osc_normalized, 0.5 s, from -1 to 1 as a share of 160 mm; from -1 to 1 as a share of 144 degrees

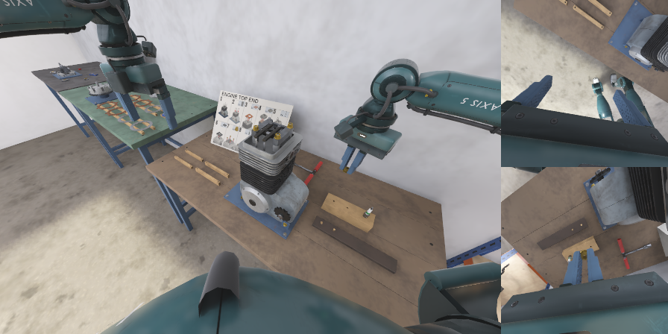R 398 -306 283, 1 -1 -100, 85 52 0, 11. L 525 183 386, 0 0 -100, -46 -89 0, 110. Base. Head -7 43. Camera 112 -11 582, 73 -9 -68, -13 -99 0

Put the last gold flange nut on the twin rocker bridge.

[0.491, 0.502, 0.587, -0.001, 0.002, 0.326, 0.89, 0.000, 0.000, 0.000, 0.000, 0.000, 0.000, -1.00, 0.000, 0.000, 0.000, 0.000, 0.000]
